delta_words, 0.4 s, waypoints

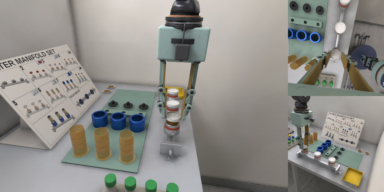R 96 258 447, 0 100 1, 99 0 -14, 47. Camera 389, 1 43 90, 100 -2 0

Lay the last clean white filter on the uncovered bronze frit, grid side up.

R down 2 tipaway 0 close 3
